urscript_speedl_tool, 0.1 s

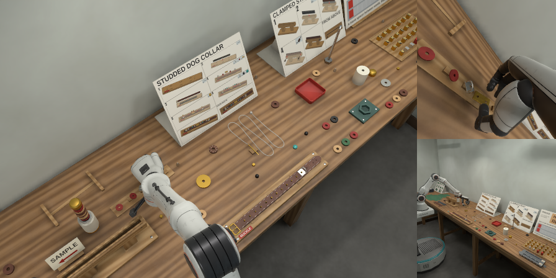R -206 1335 660, 20 95 24, -63 -7 77, 20, tips 24 38 155, 24 96 156, 9 62 105, -14 57 94, -30 55 84. Base. Camera 1361, 0 85 53, 100 0 0

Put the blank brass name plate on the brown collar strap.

speedl(in_tool([0.003, -0.001, 0.052, 0.00, 0.00, 0.00]), a=5)
rq_move(218)
set_thumb([0.000, 0.000, 0.000])
set_index([0.000, 0.000, 0.000])
set_middle([0.000, 0.000, 0.000])
set_ring([0.000, 0.000, 0.000])
set_little([0.000, 0.000, 0.000])
set_base([0.000, 0.000, 0.00])
